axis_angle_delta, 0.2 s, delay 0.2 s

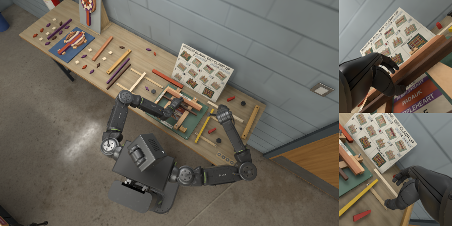R 522 -292 230, 0 0 -100, 100 0 0, 46, tips 13 10 104, 20 69 105, 6 69 105, -8 34 56, -18 33 50. L 584 -19 63, 49 -12 -86, -84 21 -50, 40, tips 13 -13 104, 20 -66 105, 5 -66 105, -9 -34 55, -18 -32 50. Base. Camera -35 -171 1355, 37 14 -92, 35 -94 0

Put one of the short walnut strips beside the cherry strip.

right position: 0.0 0.0 0.0; gripper: 4.6; thumb: 0.0 0.0 0.0; index: 0.0 0.0 0.0; middle: 0.0 0.0 0.0; ring: 0.0 0.1 0.0; little: 0.0 0.0 -0.1
left position: 3.4 -0.8 0.0; rotation: -0.25 -0.96 0.13 0.8; gripper: 4.0; thumb: 0.0 0.0 0.0; index: 0.0 0.0 0.0; middle: 0.0 0.1 0.0; ring: 0.0 0.0 0.0; little: 0.0 0.0 0.0
base: 0.0 0.0 0.0
